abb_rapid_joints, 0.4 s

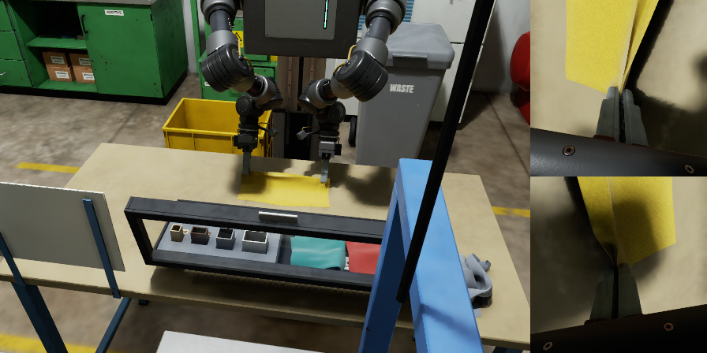R joints 77 -11 -147 124 -78 -58 151, 353 -140 33, 47 -1 -88, 88 -1 47, 2. L joints 77 -9 -141 121 -78 -56 142, 361 112 34, 47 -1 -88, -88 1 -47, 2. Torso joints 894. Base. Camera 1513 84 884, -80 -11 -60, -14 99 0
T_ROB_R: MoveAbsJ [77.3,-10.7,-147.1,124.0,-78.2,-57.8,150.8], vmax, fine, tool0;
T_ROB_R: g_MoveTo 2.4;
T_ROB_L: MoveAbsJ [76.8,-9.0,-141.1,121.0,-77.9,-56.0,142.1], vmax, fine, tool0;
T_ROB_L: g_MoveTo 2.3;
Set_torso [894.3];
Set_base [0.0,0.0,0.0];

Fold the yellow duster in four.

T_ROB_R: MoveAbsJ [76.9,-10.8,-146.6,124.9,-80.6,-57.8,153.0], vmax, fine, tool0;
T_ROB_R: g_MoveTo 17.4;
T_ROB_L: MoveAbsJ [76.9,-9.8,-141.2,121.5,-79.3,-55.2,144.0], vmax, fine, tool0;
T_ROB_L: g_MoveTo 17.3;
Set_torso [893.2];
